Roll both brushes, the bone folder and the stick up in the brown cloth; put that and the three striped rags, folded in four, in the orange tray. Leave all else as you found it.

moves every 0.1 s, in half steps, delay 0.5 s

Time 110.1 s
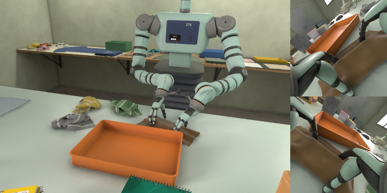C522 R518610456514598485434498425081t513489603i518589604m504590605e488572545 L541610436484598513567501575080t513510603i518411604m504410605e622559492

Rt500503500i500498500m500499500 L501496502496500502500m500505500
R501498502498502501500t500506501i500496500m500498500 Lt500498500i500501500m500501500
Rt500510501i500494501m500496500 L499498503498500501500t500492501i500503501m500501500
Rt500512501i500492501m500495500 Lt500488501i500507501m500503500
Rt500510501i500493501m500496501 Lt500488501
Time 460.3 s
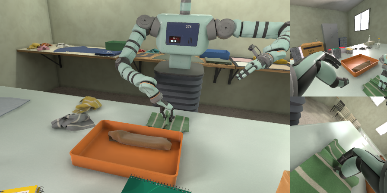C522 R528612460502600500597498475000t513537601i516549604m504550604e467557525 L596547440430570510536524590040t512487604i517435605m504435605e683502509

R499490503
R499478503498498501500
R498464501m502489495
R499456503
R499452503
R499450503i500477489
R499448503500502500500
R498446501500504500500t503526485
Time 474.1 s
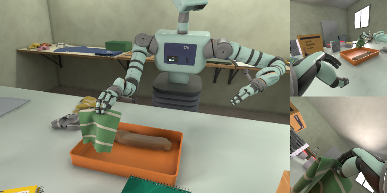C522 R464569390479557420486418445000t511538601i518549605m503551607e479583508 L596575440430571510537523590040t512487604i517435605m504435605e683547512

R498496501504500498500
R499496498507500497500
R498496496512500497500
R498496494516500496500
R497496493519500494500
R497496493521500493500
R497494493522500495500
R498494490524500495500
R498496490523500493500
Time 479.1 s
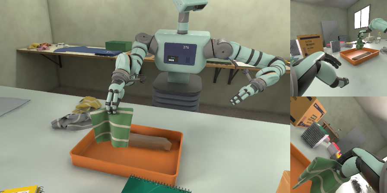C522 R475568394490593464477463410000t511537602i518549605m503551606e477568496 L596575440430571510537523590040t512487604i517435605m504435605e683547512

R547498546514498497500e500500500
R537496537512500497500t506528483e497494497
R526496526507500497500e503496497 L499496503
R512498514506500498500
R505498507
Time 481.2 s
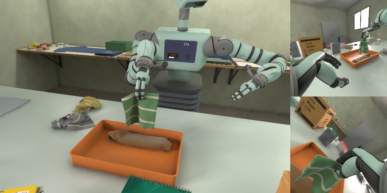C522 R496561414495598479476478405000t511537602i518549605m503551606e484570500 L596568440430571510536524590040t512487604i517435605m504435605e683544513

R499464503e520456511 L500462504e496468502
R499466503e522456511 L499464503e496470500
R499474503e522458512 L498472501e494474500
Re523476508
R498498501 L498496501502498499500
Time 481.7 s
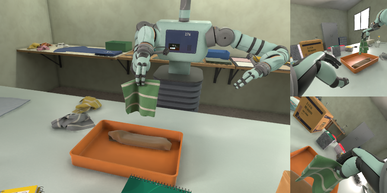C522 R496549414495598479475479405000t511537602i518549605m503551606e491556503 L596556440430571510537524590040t512487604i517435605m504435605e682532513

hold
R498494501500500500500
hold
hold
hold
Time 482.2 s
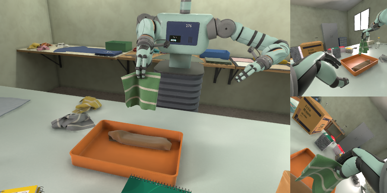C522 R496543415494598479475479405000t511537602i518549605m503551606e497546506 L596550440430571510536523590040t512487604i517435605m504435605e681525514

hold
L499496503
hold
hold
hold
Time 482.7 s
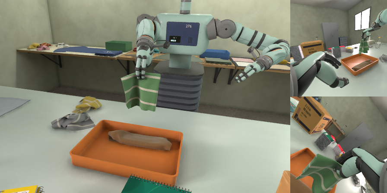C522 R496543414494598480475479405000t511537602i518549605m503551606e498546506 L596550440430571510536523591040t512487604i517435605m504435605e681524513

hold
R506504508502498499500 L497498503
R512512513504498498500e498508505 L497500503
R518518517504498498500e490512508 L496504502499500498500
R519524520506496498500e487514512 L494506502498502496500
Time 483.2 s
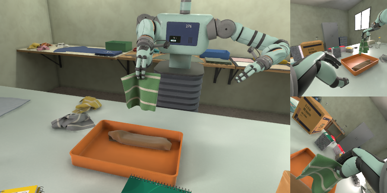C522 R496543414494598480475479405000t511537602i518549605m503551606e498546506 L596550440430571510536523591040t512487604i517435605m504435605e681524514

R523532523506496498500e486516514 L493506503
R528534525506496498500e485516517 L493508503498500496500
R528538527507496497500e480516515 L493510503500498496500
R528540527507498497500i498476488e474514515 L493510503500500496500
R526542526506498498500e471512514 L493512503498500496500
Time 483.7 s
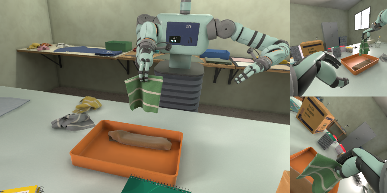C522 R500547417495598482477481404000t511537602i518549605m503551606e497548507 L596551440431571510536523590040t512487604i517435605m504435605e681525513

R525540524506498498500e470508512 L494512502498500496500
R524540522506498498500m502485492e473506509 L493512505500500496500
R522542521i498476487e478506509 L493512505500498496500
R521544519504500498500e477502507 L493512503498498494500
R522544517504500498500e473496502 L493514503498500494500
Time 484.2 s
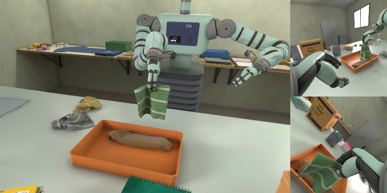C522 R508558423497599487479487403000t511537602i518548605m503551606e492553512 L594555440433574510538522590040t512487604i517435605m504435605e680526512

R520546518504498498500e476496504 L493516505500500494500
R517544521e482500508 L492518506500498494500
R515538526501500497500e490510513 L489518505500498494500
R514534533e498518520 L486518508500498494500
R512528540500500500500e499526529 L480518510499498492500
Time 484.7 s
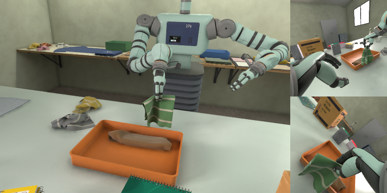C522 R515571429498600491480491402000t512537602i518548605m507551606e485555515 L592559440436576509538521590040t512487604i517435605m504435605e679527511

R513524547496500502500e497528534 L477518514499500492500
R512526549494500500500e496528538 L476520516499500492500
R512526549494500500500e495526541 L477520514499498492500
R511528547494500500500 L479520513499498492500
R511532547494500500500e503528544 L481522512498498490500
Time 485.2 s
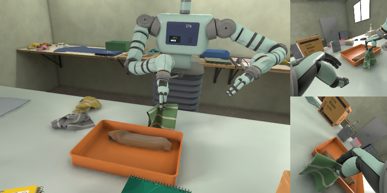C522 R519583436499600493480492402000t512537602i518548605m507551606e481557519 L590565441441580508538519591040t512487604i517435605m504435605e678530510

R510532546494500500500e503526544 L483522511496498491500
R511530543494500502500 L483522511497498493500
R509532542494500502500 L483524511499500492500
R508534540494500500500 L483524511499500492500
R508534540492500501500 L480524510499498492500
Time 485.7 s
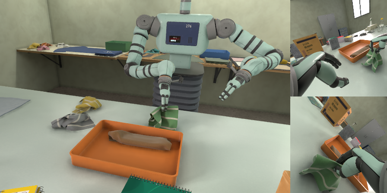C522 R523591448498599487480487403000t512537602i518548605m507551606e479565530 L584572444447585507538517591040t512487604i517435605m504435605e674537509

R509532537492500501500 L480522510499498492500
R506526530 L485516511
R504518520496498502500 L490512508498500496500
R503508512 L495506504
L496500502499500498500
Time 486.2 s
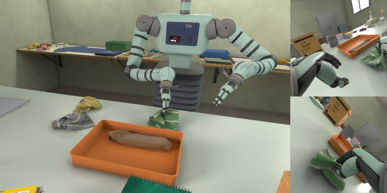C522 R526601459496598480480480404000t512537602i518548605m507551606e479571542 L580580446454589504538515591040t512487604i517435605m504435605e669544510

R499498503
L499496503
Ri498477488m497485493 Lt500503500i500497500m500497500
Rt504517492i499487494m497492496 Lt500505500i500495500m500495500
R498496501500502500500t502492501i499507500m498508499
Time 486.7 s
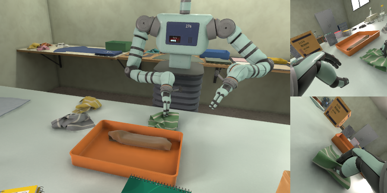C522 R527606465495597477481476405000t512537602i518548605m507551606e478573548 L577584448457590504538515591040t512487604i517435605m504435605e666549510

Rt502474503i500521500m500518499
R499498503502500499500t501469502i499523499m500519499 L497498503
Rt500476501i500517500 L496498502501500497500
R499496503502500499500t500490500i500507500 L496498502
R498496501504502500500i500501500 L494498502
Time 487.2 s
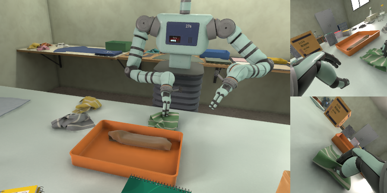C522 R527606465495597477481476405000t511537602i519548605m503551606e478573548 L577584448457590503538515591046t512490604i518431605m504431605e666549510

hold
R499498503502500499500 L495498504501498497500
R499496503504500498500 L495498504
R499496503504500498500 L493498503
R501496502504500498500 L493498503501500497500
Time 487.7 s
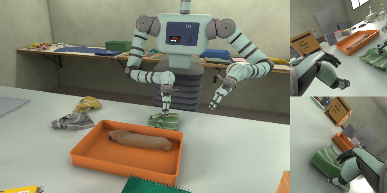C522 R527606465496598479480478404051t513508605i518571605m503571605e479573548 L577584448458591504538514591049t512492604i518430605m504430605e665550510

R501496502504500498500e499496492 L493498503
R498496501504500498500 L493500503501500497500
R498496501506500498500 L491500504501500497500
R496496502506500498500 L487500505501500497500
R494488502507498495500 L474504511502500495500
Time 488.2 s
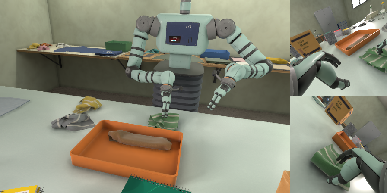C522 R527606465496598482480482404050t513508605i518570605m503571605e480573548 L575585448460591504538512592049t512492604i518430605m504430605e664551509

R492478501508498492500 L459510517503498492500
R486468502511496489500 L445516523507498491500
R481464501512494487500 L433520527508500488500
R478470500511496485500 L432518528506500489500
R477480501511496485500 L435516527506500489500
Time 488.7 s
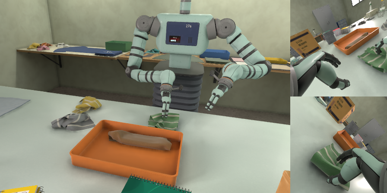C522 R527606465498599487480487403050t513508605i518570605m503571605e480573546 L573586449462592506538510592049t512492604i518430605m504430605e662552508

R472486501511496485500 L436516524509500490500
R465492499511496485500 L437514521511502489500
R461494501511496485500e461484499 L441512520509502490500
R461494501511496485500 L447510518510500492500
R468494500507498486500 L457508516508500494500
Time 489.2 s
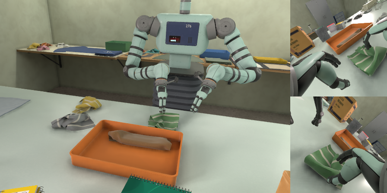C522 R523599465510599497483499402050t513508605i518570605m503571605e477572546 L557592455471595511538500593049t512492604i518430605m504430605e647560503

R477496501505498491500 L470506512505500496500
R487496501505498496500 L485500506
R496496502502500499500 L496498502502500499500
L501498502
hold
